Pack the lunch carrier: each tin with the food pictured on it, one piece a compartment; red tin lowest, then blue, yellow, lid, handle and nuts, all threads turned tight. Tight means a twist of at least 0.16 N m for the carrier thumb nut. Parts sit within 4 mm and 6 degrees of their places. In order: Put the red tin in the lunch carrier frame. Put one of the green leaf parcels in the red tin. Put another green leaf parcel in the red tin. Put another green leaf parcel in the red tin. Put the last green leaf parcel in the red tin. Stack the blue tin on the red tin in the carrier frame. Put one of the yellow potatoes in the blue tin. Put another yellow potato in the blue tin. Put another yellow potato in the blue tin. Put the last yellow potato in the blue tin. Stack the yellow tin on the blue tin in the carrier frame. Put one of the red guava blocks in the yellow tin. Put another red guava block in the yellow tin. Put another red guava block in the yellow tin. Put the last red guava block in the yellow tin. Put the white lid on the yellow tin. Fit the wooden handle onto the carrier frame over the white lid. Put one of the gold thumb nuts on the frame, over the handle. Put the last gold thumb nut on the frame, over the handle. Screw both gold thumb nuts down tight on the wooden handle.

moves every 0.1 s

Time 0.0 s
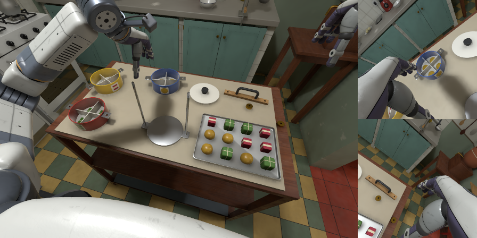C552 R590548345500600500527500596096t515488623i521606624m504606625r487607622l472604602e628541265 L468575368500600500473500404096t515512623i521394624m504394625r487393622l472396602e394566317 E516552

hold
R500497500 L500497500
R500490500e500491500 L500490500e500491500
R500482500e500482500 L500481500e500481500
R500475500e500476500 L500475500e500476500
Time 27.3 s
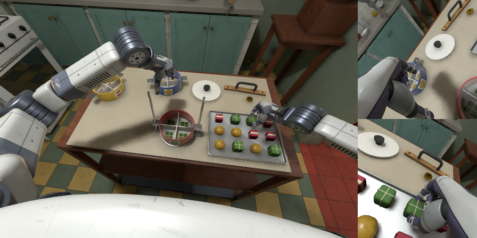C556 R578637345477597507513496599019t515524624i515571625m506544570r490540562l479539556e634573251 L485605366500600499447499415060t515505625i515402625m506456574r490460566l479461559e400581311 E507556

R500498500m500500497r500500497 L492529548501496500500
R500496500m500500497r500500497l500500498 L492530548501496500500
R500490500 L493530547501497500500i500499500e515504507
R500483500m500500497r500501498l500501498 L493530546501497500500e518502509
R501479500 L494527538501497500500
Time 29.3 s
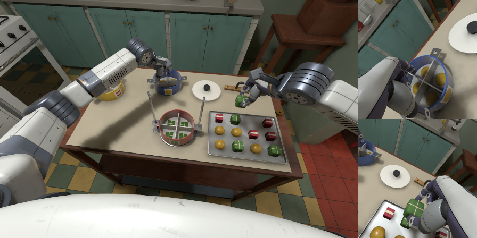C556 R553600344476597507513496599019t515524624i514571625m506545563r490542556l478542551e630571266 L479626397500600500454500411061t515505625i515401625m506456574r490460566l479461559e412585315 E507556

R456459499
R455461498
R451467498500499499500
R446474498
R443485499 L500500500
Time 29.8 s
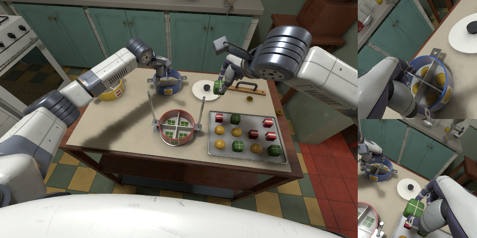C556 R529583343477597507512495599019t515524624i514571625m506545563r490542556l478542551e615567290 L479626397500600500454500411061t515505625i515401625m506456574r490460566l479461559e412585315 E507556

R441493499e453496542
R442505498e452499535
R446516498e454506527
R455531498e464517516
R464544499e473524507
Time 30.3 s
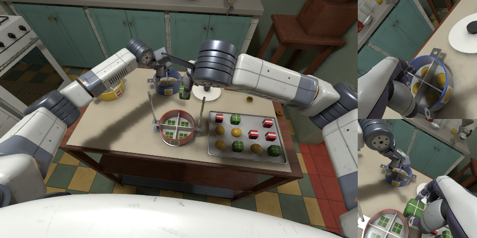C556 R502592342477597507512496599019t515524624i514571625m506545563r490542556l478542551e591569306 L480626397500600500454500411061t515505625i515401625m506456574r490460566l479461559e412585315 E507556

R473552499e482528500
R478554499e484528497
R481555499e488528494
R484553499500499501500e489527492
R490547500e494523491
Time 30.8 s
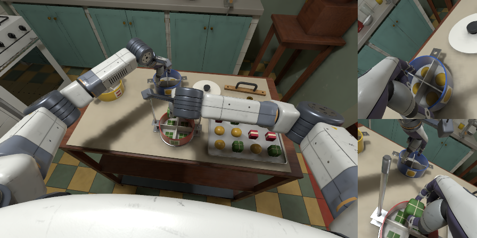C556 R491619342476597507511496599019t515524624i514571625m506545563r490542556l478542551e583583305 L480626397500600500454500411061t515505625i515401625m506456574r490460566l479461559e412585315 E507556

R496540500e498518492
R500530500
R501520500t500507499i501493499r500501500
R500509500t500502500i500498500
Rt500499500i500501500r500499500
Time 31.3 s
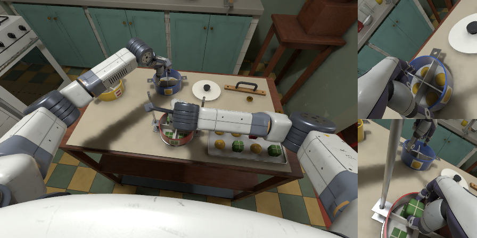C556 R491630342476597507511496599020t515523624i514572625m506545563r490543556l478542551e582589301 L479626397500600500454500411061t515505625i515401625m506456574r490460566l479461559e412585315 E507556

Rt500498500i500503500r500499500
Rt500498500i500502500
hold
Rt500498500i500499500m500499503r500499502l500499502
Rm500499507r500499504l500499503
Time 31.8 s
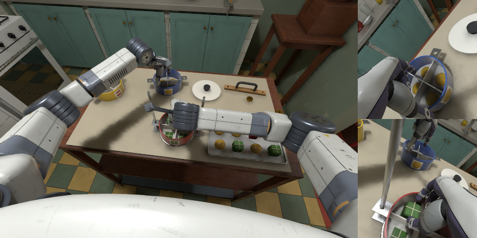C556 R491630342476597507511496599023t515521625i514574625m506544563r490541557l478542551e582589301 L479626397500600500454500411061t515505625i515401625m506456574r490460566l479461559e412585315 E507556

Rm500499509l501498506
Ri501500500r500499506l500499504
Rm500500502l500500503
Rm500500502r500500504l500500502
R500495500m500500502r500500502
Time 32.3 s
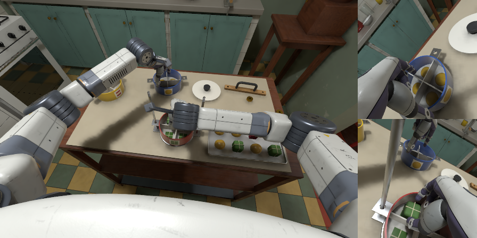C556 R491630342476597507511496599023t515520624i515573625m506543572r490540564l478540557e582589301 L479626397500600500454500411061t515505625i515401625m506456574r490460566l479461559e412585315 E507556

R501485499500500499500r500500502
R503481488500500497500i500501500l500500501
R507486469499501494500m500500501
R513493454499501491500t501499500e500498501
R518498449499501489500l501499501e500500500
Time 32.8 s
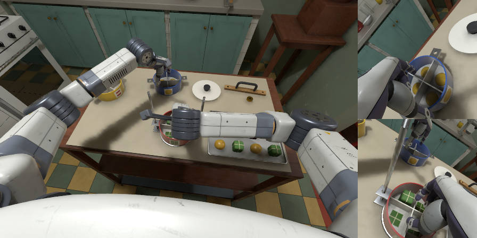C556 R495624329485599506512495599024t515520624i515574625m506543574r490540566l478540559e582587302 L479626397500600500454500411061t515505625i515401625m506456574r490460566l479461559e412585315 E507556

R527500455498500489500t500498500i499501500e506498498
R537502463498500488500i500501500
R546503476498501488500
R553504485498501488500t500499500i500501500
R555504493498501489500t500499500i500501500e540485485
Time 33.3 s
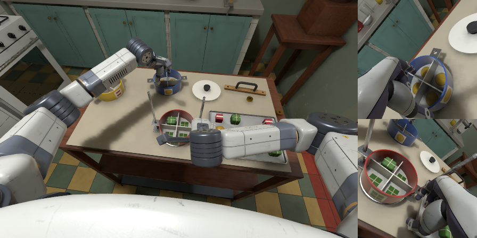C556 R517625314504600504512495599027t515518624i515576625m506543574r490540566l479539559e592586299 L479626397500600500454500411061t515505625i515401625m506456574r490460566l479461559e412585315 E507556

R555503497498500489500e541481483
R555503499498501489500t500499500i500501500e541481480
R554504501498501490500i500501500e540481476
R553504502499501490500t500499500i500501500
R552503502499500490500t500499500i500501500
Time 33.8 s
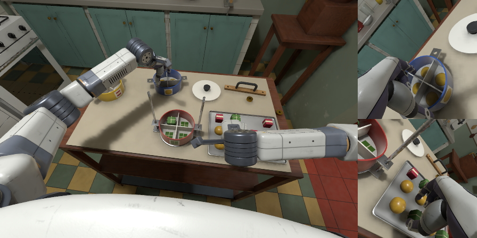C556 R543626314521598502512496599028t515517624i515577625m506543574r490540566l479539559e613576288 L479626397500600500454500411061t515505625i515401625m506456574r490460566l479461559e412585315 E507556

R543506501499500491500
R530511501499500494500
R515511500
R505506500500500499500
hold
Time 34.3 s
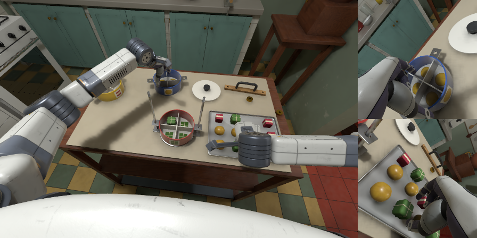C556 R556630315529596501512496599029t515516624i515577625m506543574r490540566l479539559e622574279 L479626397500600500454500411061t515505625i515401625m506456574r490460566l479461559e412585315 E507556

hold
R500500500
R500501500
R500506500
R500512500e498502501
R500515500
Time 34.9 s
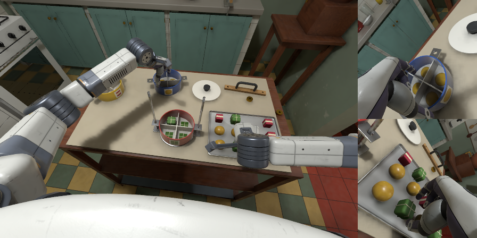C556 R556632314529596501512496599029t515516624i515577625m506543574r490540566l479539559e621574279 L479626397500600500454500411061t515505625i515401625m506456574r490460566l479461559e412585315 E507556

R500514501
R500509500
R500504500
hold
Rt500506500i500495500
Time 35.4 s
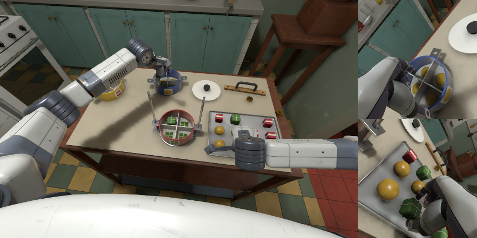C556 R556636315529596501512496599029t515516624i515577625m506543574r490540566l479539559e621576279 L479626397500600500454500411061t515505625i515401625m506456574r490460566l479461559e412585315 E507556

hold
Ri500495500
Rt500505500i500495500
Rt500504500i500495500
Rt500501500i500499500
Rt501505499i501495499m500500499r500501499l500500499
Rt501508498i501491498m500500497r500500497l500500497
Rl501500497
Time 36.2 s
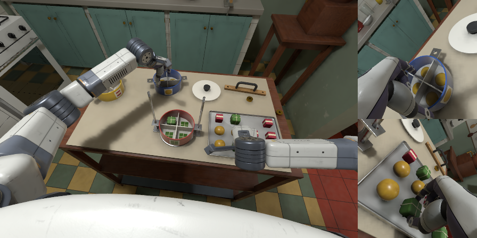C556 R556636315529596501512496599019t515523624i515571625m506543572r490540564l479539558e621576279 L479626397500600500454500411061t515505625i515401625m506456574r490460566l479461559e412585315 E507556

R500497500t500509498i500490498m500500497r500500497
R500494500i501491498m500500497r500500497l501501498
R500486500m500500497r500500497l500500498
R500480500m500500497r500500497l500500498
R500478500m500500497r500500497l500500498
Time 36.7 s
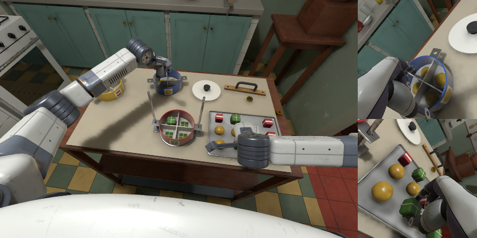C556 R556630315529596501512496599019t515523624i515570625m507543568r491540560l479539554e621574279 L479626397500600500454500411061t515505625i515401625m506456574r490460566l479461559e412585315 E507556

R500481500
R500488500m500500497r500501498l500501498
hold
hold
Rm500501498r499501499l500501499
R499500500
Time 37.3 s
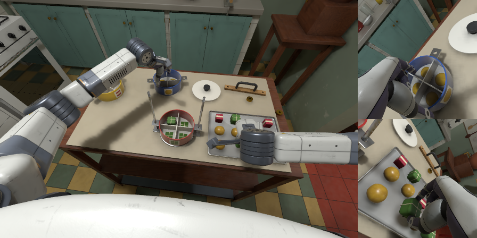C556 R556626315529596501512496599019t515523624i515570625m507544564r490541558l479541552e622572279 L479626397500600500454500411061t515505625i515401625m506456574r490460566l479461559e412585315 E507556

R495497500
R489492500m500501499r500501499l500501499
R477489500e479501525
R462489499
R451489499e450507545
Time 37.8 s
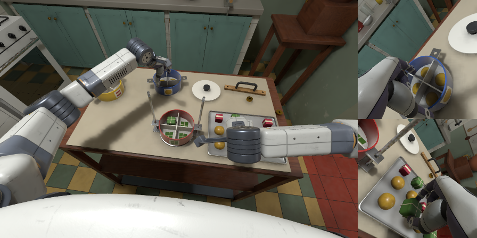C556 R545622314529596501512496599020t515523624i515570625m507545562r490542556l478542551e614573288 L479626397500600500454500411061t515505625i515401625m506456574r490460566l479461559e412585315 E507556

R446490499e441488552
R446490500e436467553
R447491500500501499500e434465545
R450493501e438471533
R457496502e448474522
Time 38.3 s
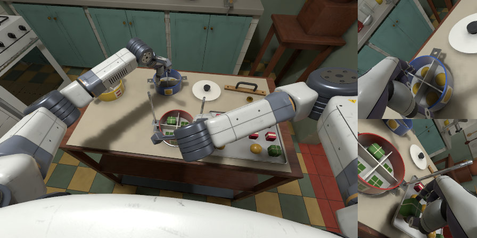C556 R519618314530595501512495599020t515523624i515570625m507545562r490542556l478542551e583562311 L480626397500600500454500411061t515505625i515401625m506456574r490460566l479461559e412585315 E507556

R463499508e458471516
R466499518e461467511
R472500531e472473506
R480499543e488481503
R490503548e498493501
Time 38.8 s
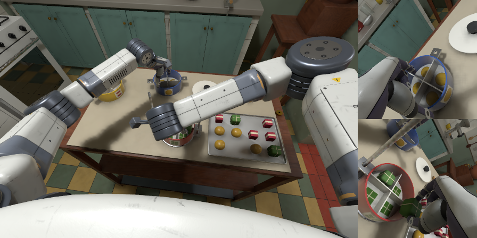C556 R505618328530595500513496599020t515523624i515570625m507545562r490542556l478542551e566549316 L480626397500600500454500411061t515505625i515401625m506456574r490460566l479461559e412585315 E507556

R496507548e501500500
R499515538
R500524520e501521499
R500526506
R501522500
